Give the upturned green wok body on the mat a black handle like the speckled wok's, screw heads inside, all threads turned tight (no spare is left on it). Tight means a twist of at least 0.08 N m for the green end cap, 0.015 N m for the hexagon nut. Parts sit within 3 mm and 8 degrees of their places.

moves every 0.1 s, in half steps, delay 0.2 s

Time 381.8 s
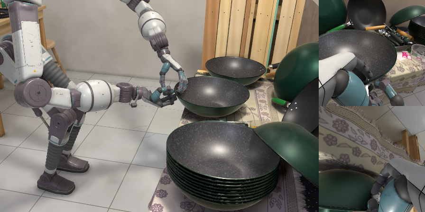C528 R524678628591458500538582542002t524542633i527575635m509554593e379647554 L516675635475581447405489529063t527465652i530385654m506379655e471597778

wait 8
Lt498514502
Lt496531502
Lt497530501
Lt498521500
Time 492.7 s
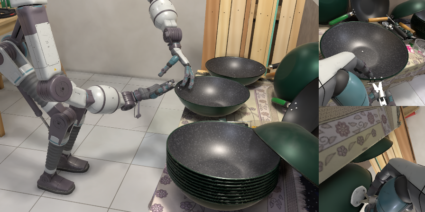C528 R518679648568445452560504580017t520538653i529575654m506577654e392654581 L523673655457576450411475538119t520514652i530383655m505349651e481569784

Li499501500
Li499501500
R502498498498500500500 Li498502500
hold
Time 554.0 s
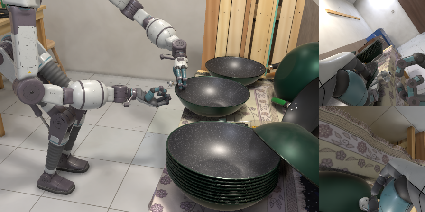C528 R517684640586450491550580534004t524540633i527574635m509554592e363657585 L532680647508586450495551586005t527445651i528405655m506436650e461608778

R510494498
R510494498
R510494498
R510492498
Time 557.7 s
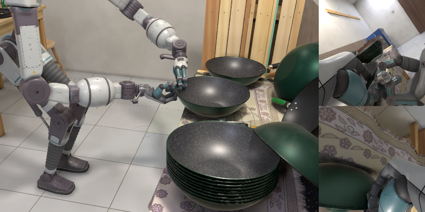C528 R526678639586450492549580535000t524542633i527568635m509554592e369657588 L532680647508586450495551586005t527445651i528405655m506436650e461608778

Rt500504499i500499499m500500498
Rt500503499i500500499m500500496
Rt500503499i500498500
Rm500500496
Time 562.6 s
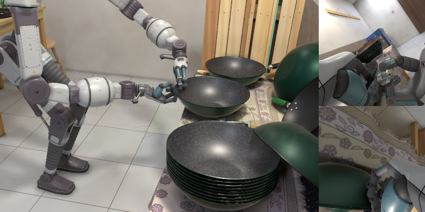C528 R526678639586450492549580535000t516546634i534562635m509555595e369657588 L532680647508586450495551586006t526446652i528404655m506436650e461608778

Rt505503498
Rt506503498i497501500
Rt506503498i497501500
Rt505502498 Li500502500
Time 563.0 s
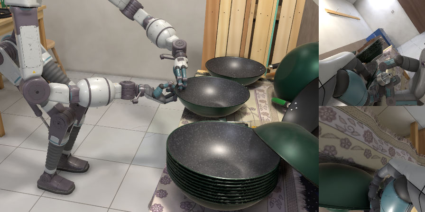C528 R526678639586450492549580535000t521546633i530564635m509555595e369657588 L532680647508586450495551586006t526446652i528404655m506436650e461608778

Rt504501499
Rt502501499 Lt498494498
Rt500498500i499502500 Lm500502499
Rt499494500i498506500
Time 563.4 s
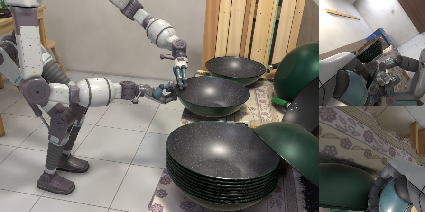C528 R527678639586450492549580535000t525546633i528564634m509555595e369657588 L532680648508586450495551586006t526446652i527404655m506436650e461608778

Rt499493501i498508501
R499500504i499507501
hold
Rt499499500i501501500
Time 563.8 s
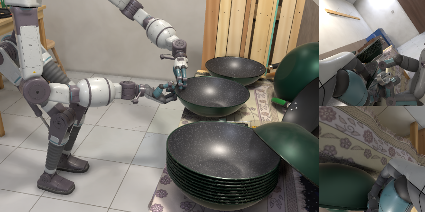C528 R526678639586450492549580535003t524540633i527572635m509555595e369657588 L531680647508586450495551586005t526446652i527405655m506436650e461608778

hold
Rt500501500i500501500
Ri499503500m500499499
Rt501502500m500499498
hold
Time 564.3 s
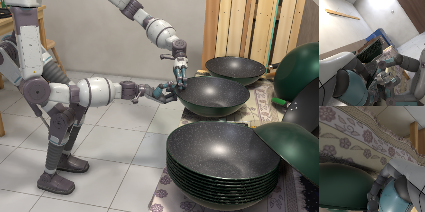C528 R526678639586450492549580535005t524540634i527574635m509555594e369657588 L531680647508586450495551586005t526446652i527405655m506436650e461608778

R500500500500496498500t500501500
R500502498501490494500
R501502496501486494500 Lm500503499
R501502496501484494500
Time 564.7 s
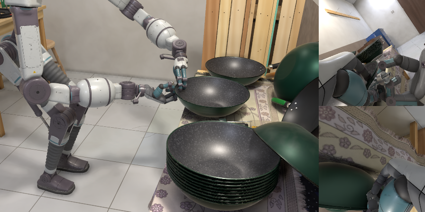C528 R526678639585448496550578538004t524541634i527575635m509554593e371656584 L531680647508586450495551586005t526446652i527405655m506436650e461608778

R500504500500484492500 Lt498494498
R500504498498486492500
R499502496499490496500
hold
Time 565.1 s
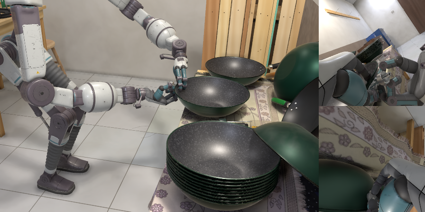C528 R526678639582443505550575543004t524541634i527575635m509554593e379653570 L532680647508586450495551586005t526446652i527405655m506436650e461608778

hold
hold
R500496502 Li500502500
R501496504
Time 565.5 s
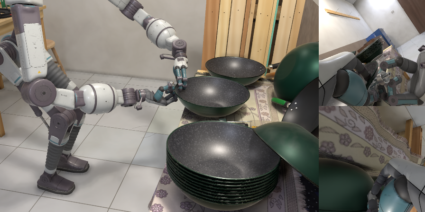C528 R526678639582443505549575544004t524541634i527575635m509554593e380652567 L532680647508586450495551586005t526446652i527405655m506436650e461608778

hold
R500498500
hold
R500500500
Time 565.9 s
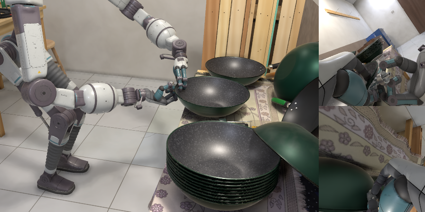C528 R526678640582443505549575544004t524541634i527575635m509554593e380652568 L532680647508586450495551586005t526446652i527405655m506436650e461608778

Rt500502500i500498500
Rt500505500i500495500
hold
Rt500504500i501495500
Rt500499500i501495500
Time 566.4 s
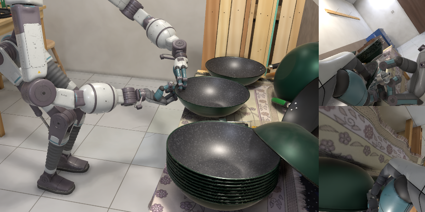C528 R526678640582443505549575544000t524544634i527572635m509554593e380652568 L532680647508586450495551586005t526446652i527405655m506436650e461608778

Ri501495500
Rt500501499i500499499
Rt501504498m500500497
Rm500499496
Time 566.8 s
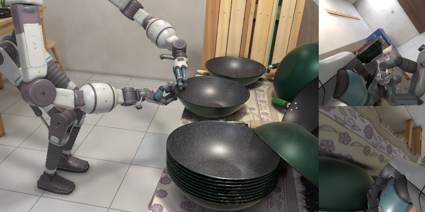C528 R526678640582443505549575544000t524544634i528568635m509554593e380652568 L532680647508586450495551586005t526446652i527405655m506436650e461608778

Rt500504498i500498499
Rt500503499m500500496
Rm500500496
Rm500500496
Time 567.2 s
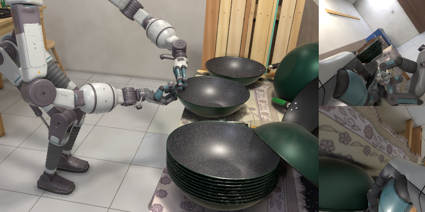C528 R526678640582443505549575544000t524546633i527569635m509554588e380652568 L532680647508586450495551586005t526446652i527405655m506436650e461608778

Rm500500497
Rm500501498
hold
hold
hold
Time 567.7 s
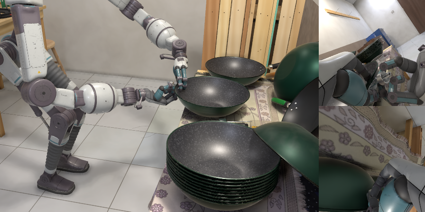C528 R526678640582443505549575544000t524546633i527569635m509555584e380652568 L531680647508586450495551586005t526446652i527405655m506436650e461608778

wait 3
Lm500503499
hold
hold
Rt500500499i500500499m500500502 Li500501500
Rt500496500i501504500m500500503
Rt498496500i502504500m500500504
Rt495498500i505503500m500500503
Rt491502500i507498500m500500503
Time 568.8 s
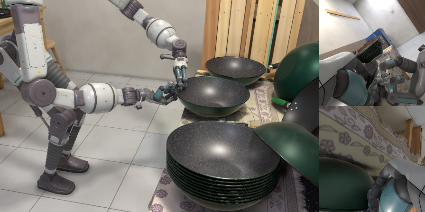C528 R526678640582443505549575544000t524543633i528571635m509555586e380652568 L531680647508586450495551586005t526446652i527405656m505436650e461608778

Rt490505500i508495500m500500503
Rt493506500i505495500
Rt498506500i501495500
Rt503507499i498495500m500501501
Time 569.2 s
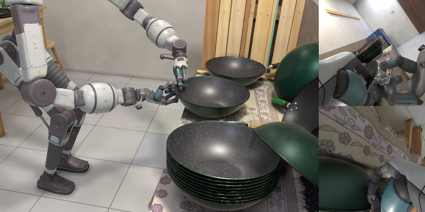C528 R526678640582443505549575544000t514545633i537568635m509555590e380652568 L532680647508586450495551586005t526446652i527405656m505436650e461608778

Rt505507498i496495499m500501501
Rt505504499
Rm500500501 Lt497495498
Rt505502499i498499499
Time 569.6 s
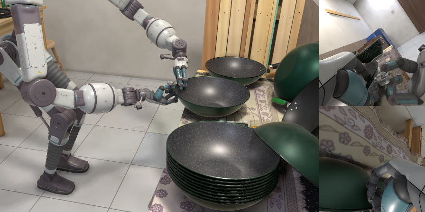C528 R526678640582443505549575544000t516550633i534564635m509556591e380652568 L532680647508586450495551586005t526446652i527405656m505436650e461608778

Rt505501499i497499499
Rt506501498i497500499m500500501
Rt505501498i496500499 Lt498494498
Rt506502498
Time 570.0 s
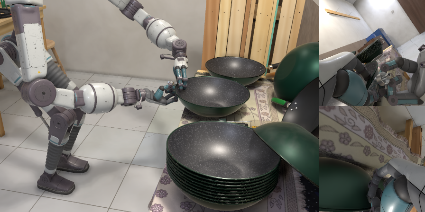C528 R526678640582443505549575544000t520548633i531566635m509555592e380652568 L532680647508586450495551586005t526446652i527405656m505437650e461608778

Rt505502499i497499499 Lm500502499
Rt504502499
Rt502498500i499504501 Lt498494498
Rt500495500i499507501
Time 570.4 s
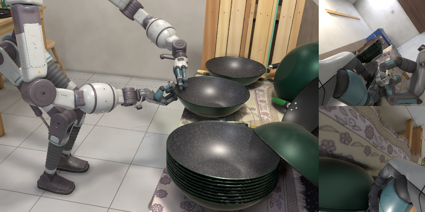C528 R526678639582443505549575543000t525547633i528566635m509555592e380652568 L532680648508586450495551586005t526446652i527405656m505437650e461608778

Rt499494500i499508501
Rt496496500i502506501
Rt492500500i506502501
Rt489504500i509497500 L500500498
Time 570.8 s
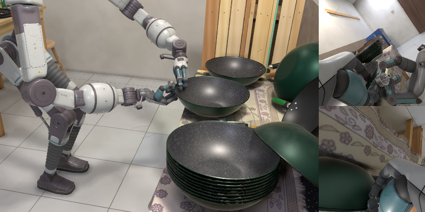C528 R526678640582443505549575544002t524542633i528572635m509555592e380652568 L531680648508586450495551586005t526446652i527405656m505437650e461608778

Rt491506500i508495500
Rt496506500i504495500
Rt501506499i499495499
Rt504507499i496494499
